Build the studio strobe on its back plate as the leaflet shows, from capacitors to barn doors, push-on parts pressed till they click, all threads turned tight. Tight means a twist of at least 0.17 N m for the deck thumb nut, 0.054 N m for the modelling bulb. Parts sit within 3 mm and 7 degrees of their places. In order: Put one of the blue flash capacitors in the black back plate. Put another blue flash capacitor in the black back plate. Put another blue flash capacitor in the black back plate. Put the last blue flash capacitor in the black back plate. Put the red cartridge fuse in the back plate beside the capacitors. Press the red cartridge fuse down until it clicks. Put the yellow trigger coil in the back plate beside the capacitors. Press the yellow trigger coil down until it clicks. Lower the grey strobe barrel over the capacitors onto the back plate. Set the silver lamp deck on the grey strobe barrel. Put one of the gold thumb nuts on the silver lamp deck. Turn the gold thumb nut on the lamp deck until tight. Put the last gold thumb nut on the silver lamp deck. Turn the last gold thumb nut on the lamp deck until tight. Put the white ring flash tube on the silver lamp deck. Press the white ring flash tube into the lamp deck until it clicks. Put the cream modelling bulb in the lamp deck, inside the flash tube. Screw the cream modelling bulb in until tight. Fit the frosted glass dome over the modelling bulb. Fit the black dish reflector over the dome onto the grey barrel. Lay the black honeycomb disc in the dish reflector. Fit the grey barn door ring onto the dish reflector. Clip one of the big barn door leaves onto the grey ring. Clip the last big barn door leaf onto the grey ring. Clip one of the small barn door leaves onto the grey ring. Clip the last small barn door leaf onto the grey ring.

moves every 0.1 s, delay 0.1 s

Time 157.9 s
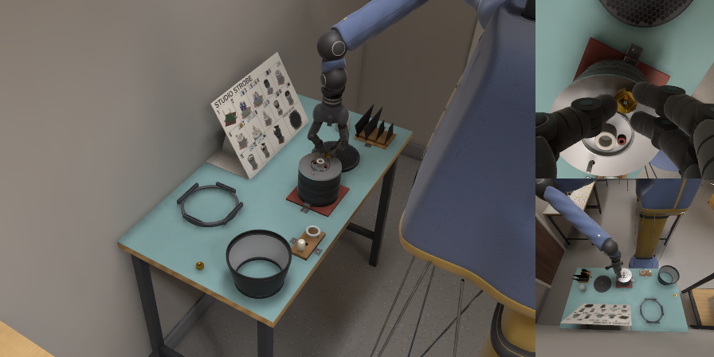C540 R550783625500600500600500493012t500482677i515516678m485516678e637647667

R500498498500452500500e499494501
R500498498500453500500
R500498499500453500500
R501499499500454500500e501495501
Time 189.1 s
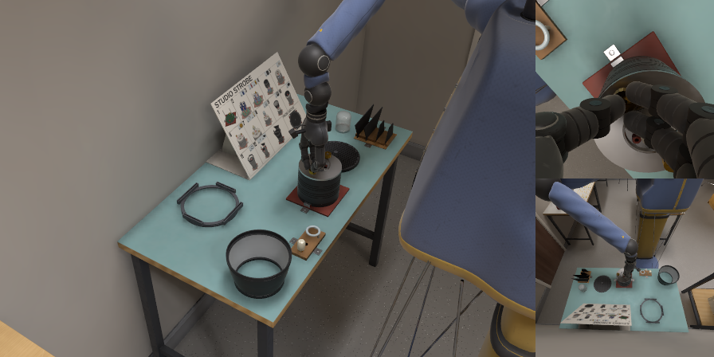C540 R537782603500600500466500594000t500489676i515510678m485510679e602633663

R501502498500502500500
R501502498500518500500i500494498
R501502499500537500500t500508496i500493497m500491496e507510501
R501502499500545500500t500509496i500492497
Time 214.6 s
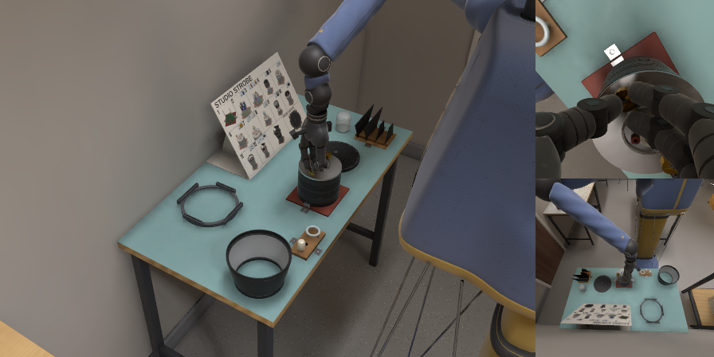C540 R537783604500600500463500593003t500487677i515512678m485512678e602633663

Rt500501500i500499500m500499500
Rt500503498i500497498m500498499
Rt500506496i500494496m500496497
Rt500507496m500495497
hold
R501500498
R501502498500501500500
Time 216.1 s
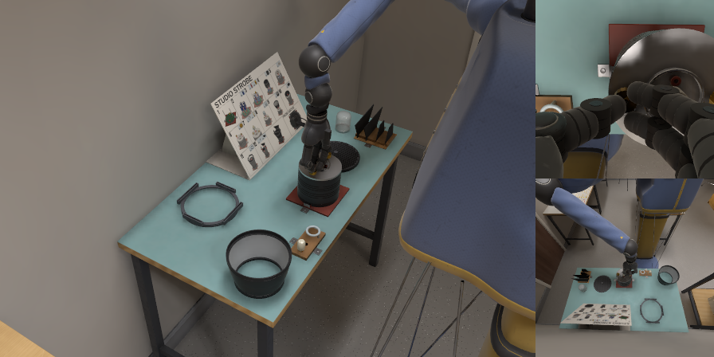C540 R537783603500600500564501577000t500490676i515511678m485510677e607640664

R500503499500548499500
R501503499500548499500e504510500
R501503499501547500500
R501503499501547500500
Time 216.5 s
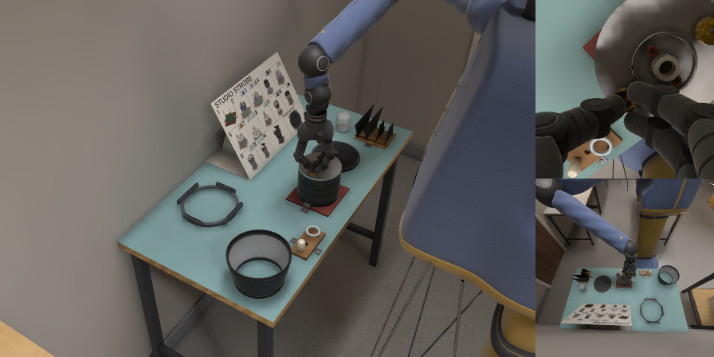C540 R537783603500600500599500515000t500490676i515512678m485510678e609643664

R501503499500547500500e505509500
R501503500500547500500
R501503499500547499500
R501503499500547499500
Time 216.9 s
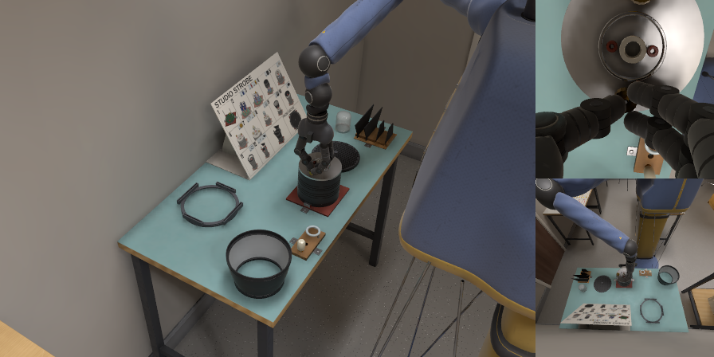C540 R537783603499600500584501446000t500490676i515511678m485510678e611646664

R502503499500547500500e505507500
R502503499500547500500
R502503499500547499500
R502503499500547499500
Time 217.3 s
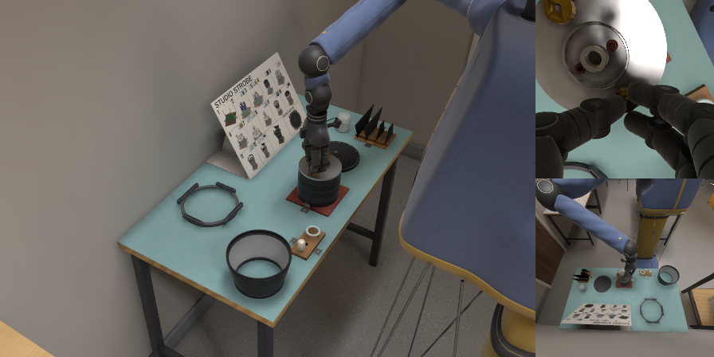C540 R537783603499600500529500404000t500490676i515511678m485510678e612649664

R502503499500548500500e506508500
R502503499500548500500
R502503499500547500500
R502503499500547499500e505509500
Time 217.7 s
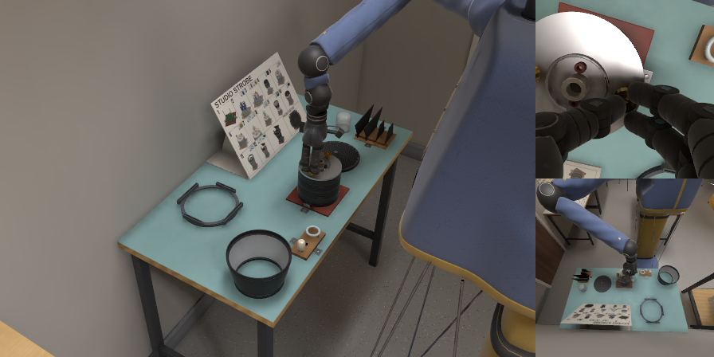C540 R537783604500600501458500409000t500490676i515511678m485510678e614652664

R502503499499548499500
R502503498500548500500e507506501
R502503498500547500500
R502503498500547500500
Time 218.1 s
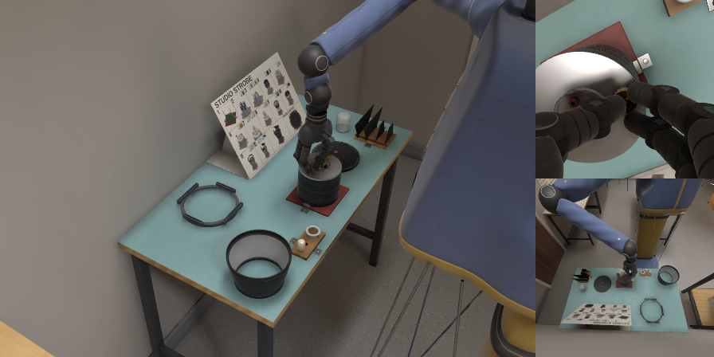C540 R537783604500600500413500451000t500490676i515512678m485510678e615654664

R502503498500547500500e506507500
R501503498500548500500
R501503498500548500500
R501503498500547500500
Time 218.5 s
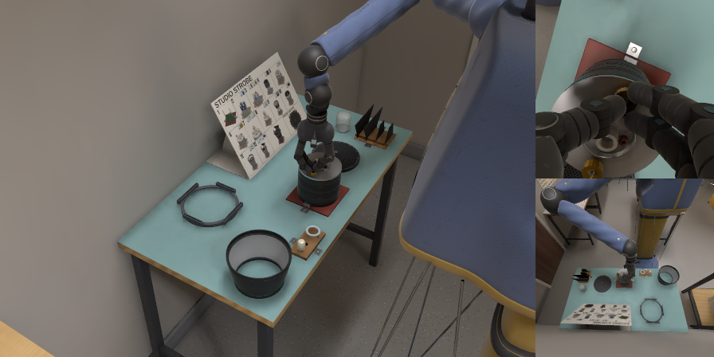C540 R537783603500600500404500529000t500490676i515512678m485510678e617657664

R501503499500535500500e504504500
R501503499500516500500
hold
hold
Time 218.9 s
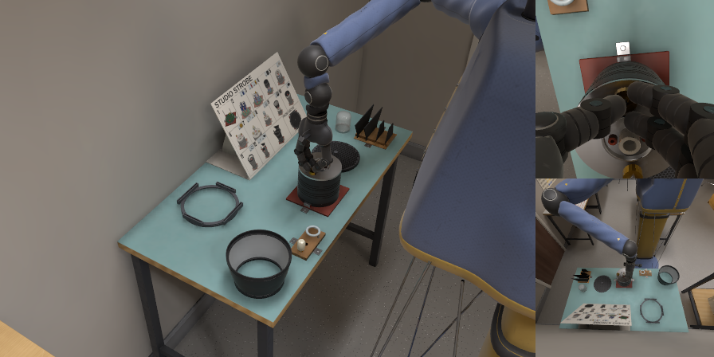C540 R537783603500600500424500565000t500490676i515512678m485510678e617658664

R501500499
R501497499500497500500t500505497i500494497m500496498
R501496499500481500500t500497499i500501499m500502499
R501497499500463500500t500493501i500505500m500506501
R501497498500456500500t500492501i500505500m500507501
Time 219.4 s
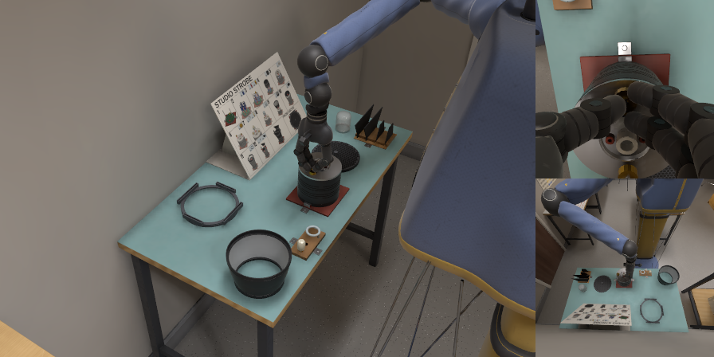C540 R537783603500600500416500554000t500490675i515512678m485510677e617658664

R501498498500454500500e499493501
R500498499500454500500m500502500
R499498499500453500500
R500500499500452500500e499495501
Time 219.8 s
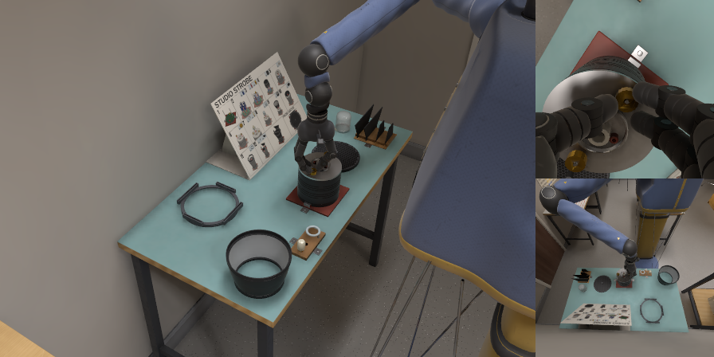C540 R537782603500600500401500488012t500482676i515517678m485517678e616656664

R500499499500452500500
R500498499500452500500e499493501
R501499498500453500500
R500499498500452500500
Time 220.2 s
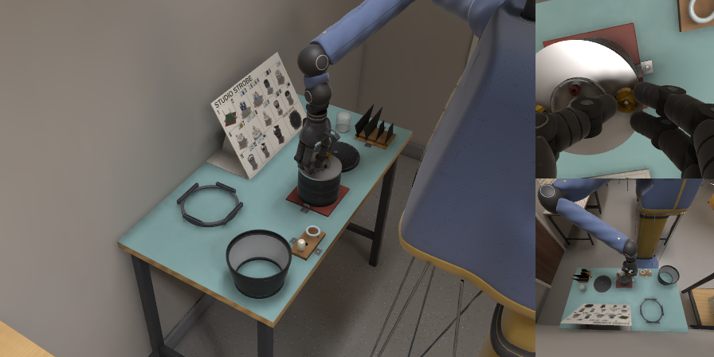C540 R537783604500600500428500431013t500482676i515517678m485516678e615653664

R500499499500453500500e499494501
R500498499500452500500
R500499499500452500500e498492501
R500499499500453500500
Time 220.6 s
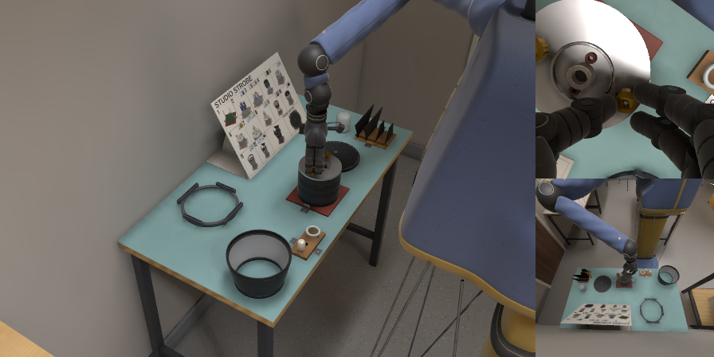C540 R537783604500600500503500400013t500482676i515517678m485516678e613651664

R500498498500453501500
R501499498500452500500e500495501
R500499499500452500500
R499498499500452500500e497493500
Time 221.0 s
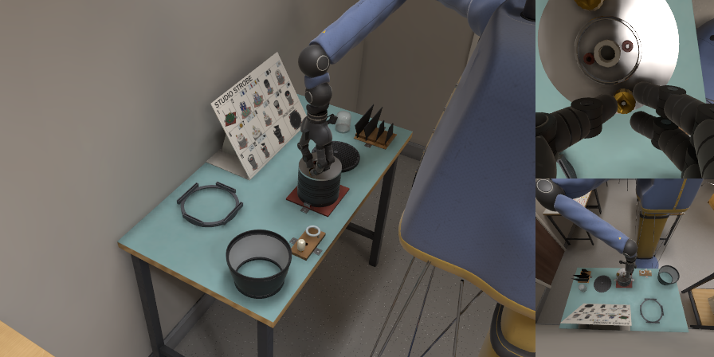C540 R537783603500600500562500422013t500482676i515517678m485516678e612648664

R500499498500453500500
R500499498500453501500e497493499
R501499498500452501500
R500498498500453500500
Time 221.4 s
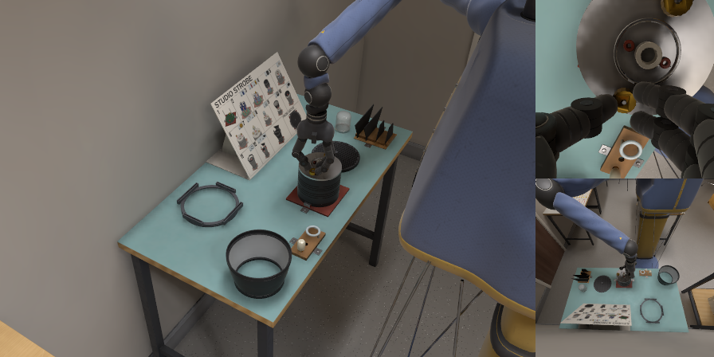C540 R537783604500600500600500494013t500482676i515517678m485516678e610644664

R501499498500452500500e498494500
R500498499500452500500
R501498499500452500500
R501499498500452500500e497492500
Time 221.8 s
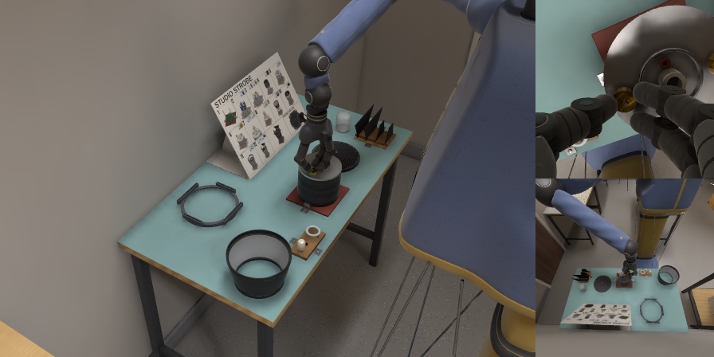C540 R537783603500600500584500555013t500482676i515517678m485516678e608641664

R501499498500453500500
R500498498500453500500
R500499498500452500500e496492500
R500499499500456500500
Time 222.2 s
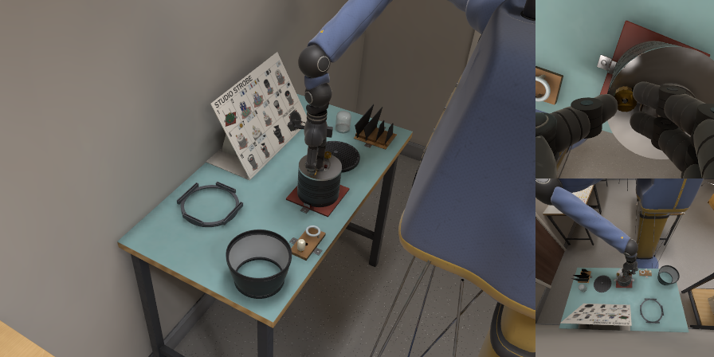C540 R537783603500600500516500599013t500482676i515517678m485516678e605638664

R500498499500473500500
hold
R501498499500499500500
hold
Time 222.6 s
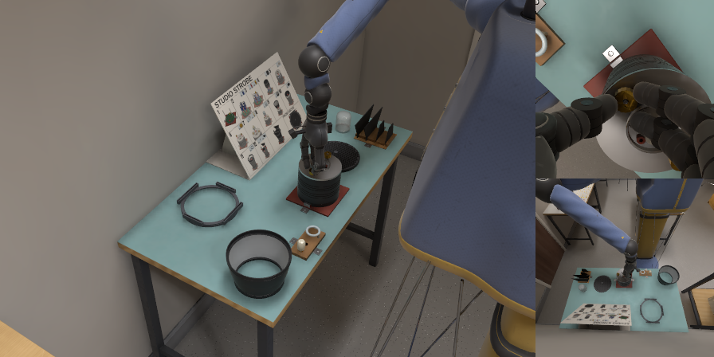C540 R537783603500600500473500596013t500482676i515517678m485516678e604636663

hold
R500499498t500504500i500496500m500496500
Rt500505500i500495500m500495500
Ri500495500
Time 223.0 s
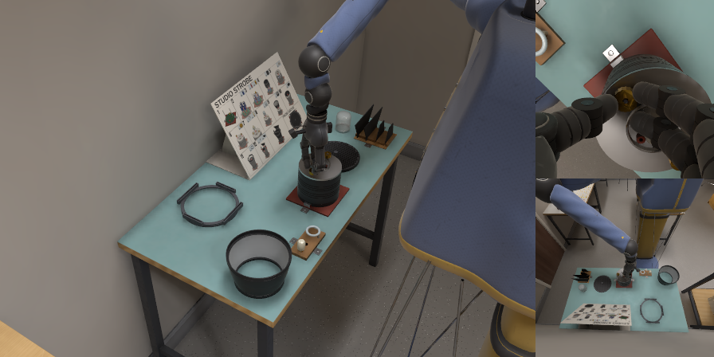C540 R537783603500600500473500596010t500483676i515516678m485515678e604636663

Rt500505500i500495500m500495500
Rt500505500i500495500m500495500
Rt500505500i500499500m500495500
Rt500501499i500498499m500499499
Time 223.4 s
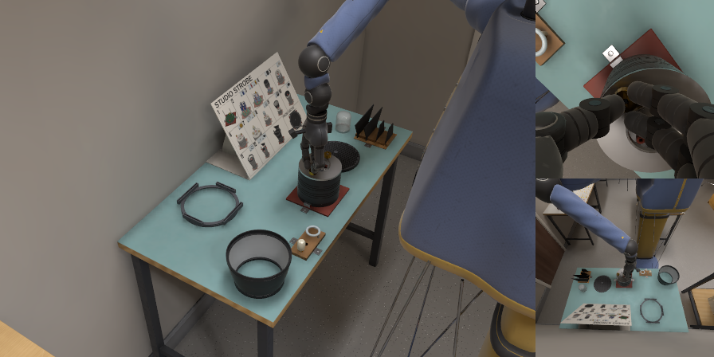C540 R537783603500600500473500596000t500489677i515511679m485510678e604636663

R501503498t500503498i500495498m500496498
R500506498500503500500t500507495i500492496m500493496
R500505499500520500500t500509496i500490496m500491496
R500505499500539500500e505510501
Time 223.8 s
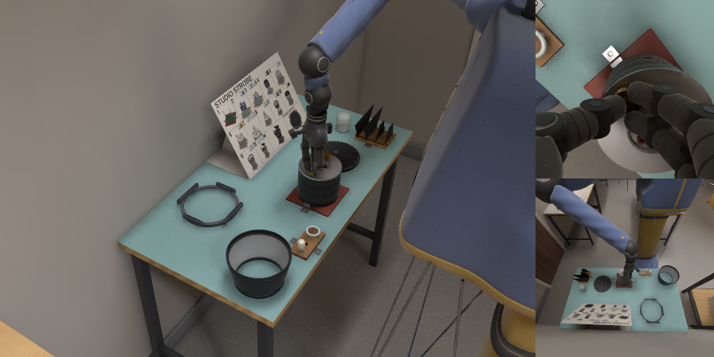C540 R537783603500600500475500597000t500490675i515512679m485511678e604636663

R501505499500547500500e507512501
R500505499500548500500e507512501
R500505499500549500500e506513500
R500505499501549500500e506513501
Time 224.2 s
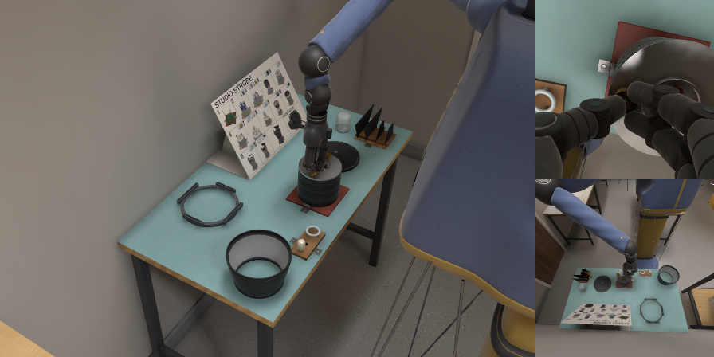C540 R537783603500600499548501588000t500490675i515512678m485511678e606639664

R501505499501548500500e506512501
R501505499500548500500e506512500
R501505499500548499500e505513500
R501505499500548499500e504511500
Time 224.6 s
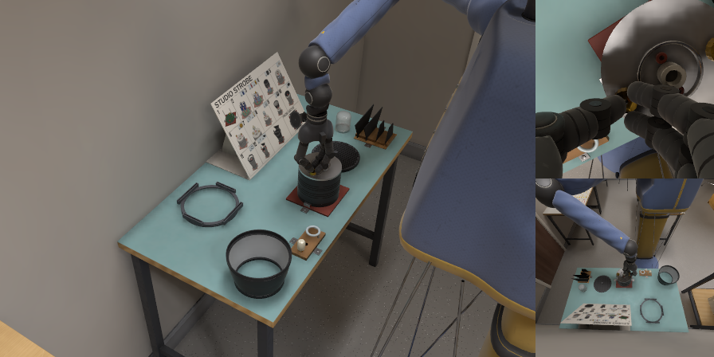C540 R537783603499600500594501533000t500490675i515512678m485511678e609643664

R501505499500548500500
R501505499500548500500
R501505499500549499500e505512500
R502505499500548499500e504509500
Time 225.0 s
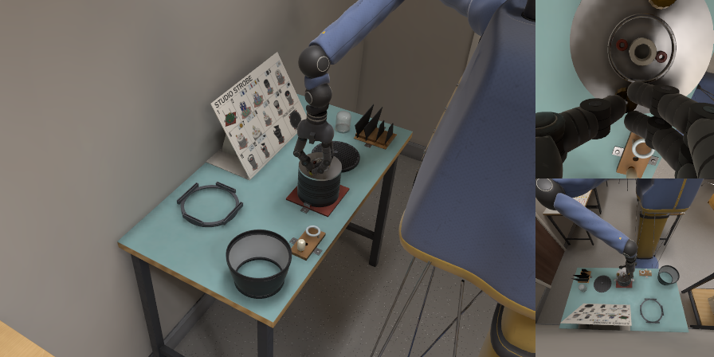C540 R536783603499600500592501461000t500490675i515512678m485511678e611647664

R502505499500544499500e504508500
R502505499500535499500
R502505499500528499500
R502505499500525500500
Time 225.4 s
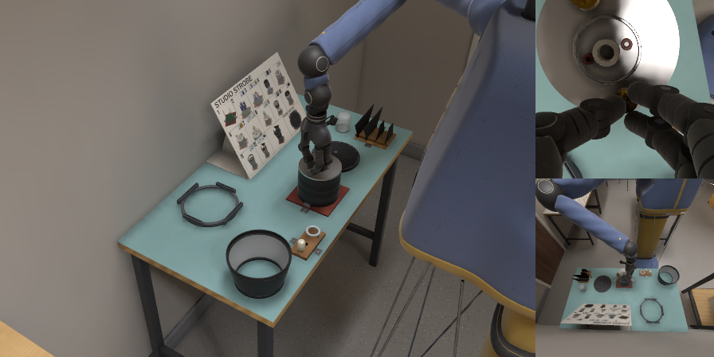C540 R536783603500600500554500416000t500490675i515512678m485511678e612649664

R502505499500525500500
R502505499500525499500
R502505499500525499500e502505500
R502505499500525499500e503503501
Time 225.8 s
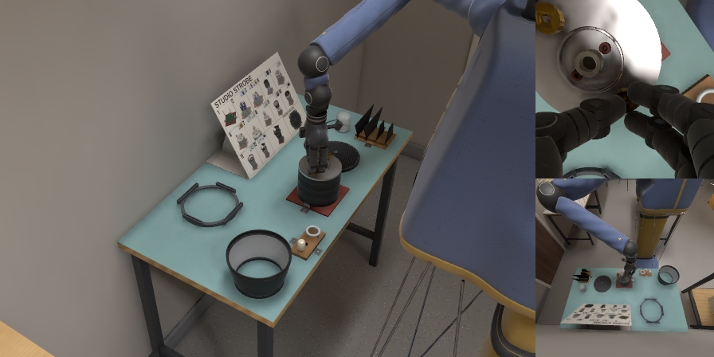C540 R536783604500600500519500402000t500490675i515512678m485511678e613651664

R502505499500525500500
R502505499500525500500
R502505499499525499500
R502504499499525499500
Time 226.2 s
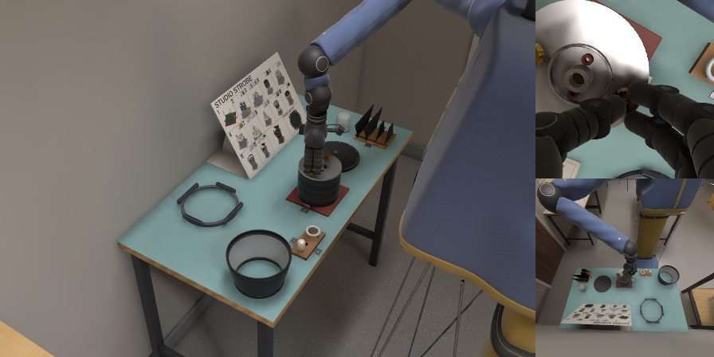C540 R537784604500600500482500402000t500490675i515512678m485511678e614652664

R502504498500525500500
R502505498500525500500e503504500
R502504498500525500500
R502504498500525500500
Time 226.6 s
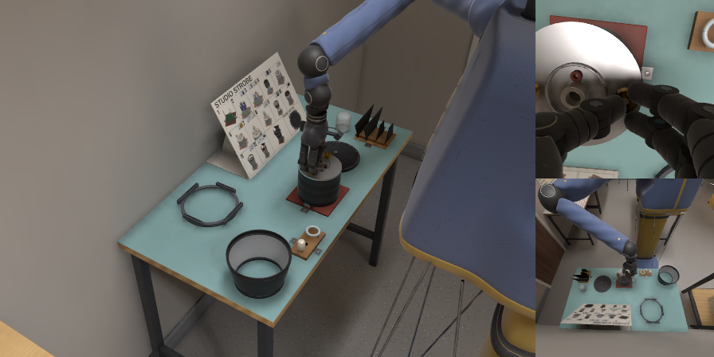C540 R537784604500600500447500415000t500490675i515512678m485511678e615654664

R502504498500525500500
R501504499500525500500
R501504499500522500500
R500504499500512500500
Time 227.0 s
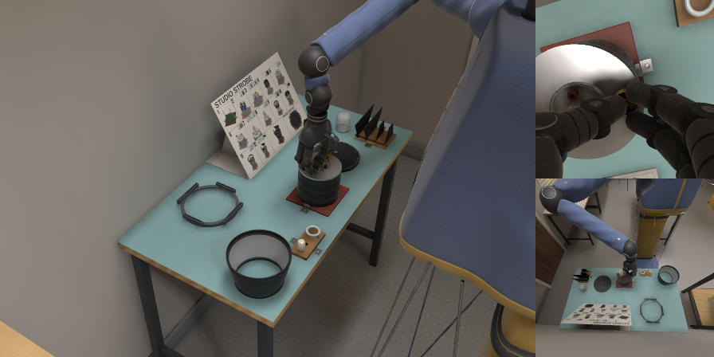C540 R537784603500600500421500439000t500490675i515510678m485512678e616655664

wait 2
R500502500t500507497i500494497m500491496
R500500500t500494500i500506499m500503499
R500498500500502500500t500477502i500519500m500519500
R500495499t500472502i500527500m500524500
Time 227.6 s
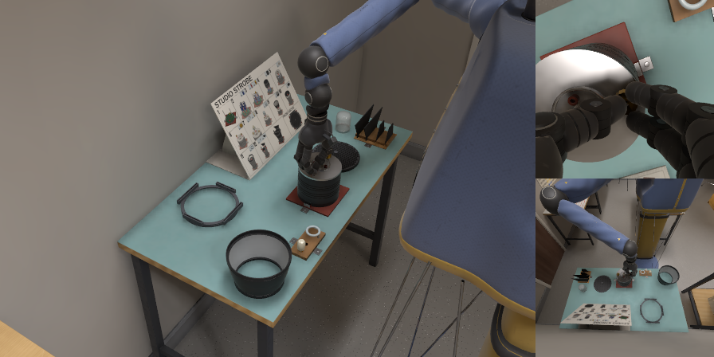C540 R537784603500600500417500444000t500490675i515510678m485513678e616656664

R501485495500502500500t500473501i500526500m500524500e501492501
R501479488500504500500t500486500i500516500e498490501
R500491472500510500500i500507500e487500498
R500509456500516500500
